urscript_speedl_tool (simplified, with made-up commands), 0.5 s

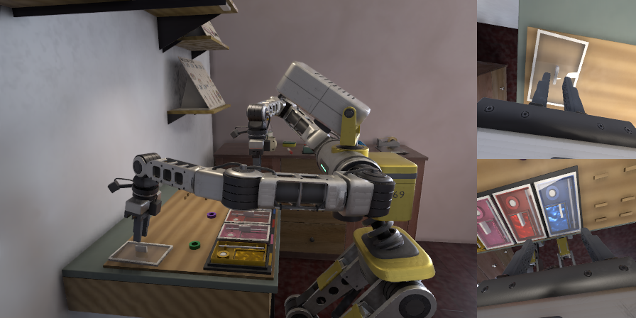R 61 307 1064, 0 100 0, 14 0 99, 80. L -284 408 794, -20 98 5, 22 0 97, 22. Base. Camera 479, 0 24 97, 100 2 0

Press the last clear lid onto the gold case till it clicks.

right: speedl(in_tool([0.000, 0.000, 0.000, 0.00, 0.00, 0.00]), a=5)
right: rq_move(70)
left: speedl(in_tool([-0.013, 0.001, 0.065, 0.00, 0.00, 0.00]), a=5)
left: rq_move(203)
set_base([0.000, 0.000, 0.000])
